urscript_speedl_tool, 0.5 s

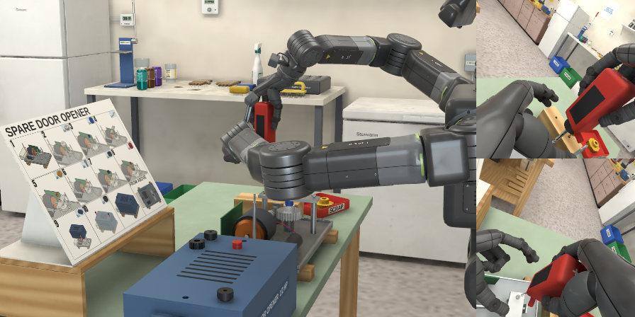R 69 310 1776, -2 100 -3, -77 1 63, 36, tips 14 21 124, 24 72 125, 6 72 125, -10 43 56, -22 42 50. L 44 364 1740, 59 37 71, 77 0 -64, 83, tips 15 2 124, 24 -96 126, 6 -96 126, -10 -41 66, -21 -39 59. Base. Camera 630, 0 22 98, 100 0 0

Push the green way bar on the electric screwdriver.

speedl(in_tool([0.000, 0.000, 0.000, 0.00, 0.00, 0.00]), a=5) # right
rq_move(199) # right
set_thumb([0.000, 0.000, 0.000]) # right
set_index([0.000, 0.000, 0.000]) # right
set_middle([0.000, 0.000, 0.000]) # right
set_ring([0.000, 0.000, 0.000]) # right
set_little([0.000, 0.000, 0.000]) # right
speedl(in_tool([0.001, -0.003, -0.051, 0.00, 0.00, 0.00]), a=5) # left
rq_move(35) # left
set_thumb([0.000, 0.000, 0.000]) # left
set_index([0.000, 0.000, 0.000]) # left
set_middle([0.000, 0.000, 0.000]) # left
set_ring([0.000, 0.000, 0.000]) # left
set_little([0.000, 0.000, 0.000]) # left
set_base([0.000, 0.000, 0.000])
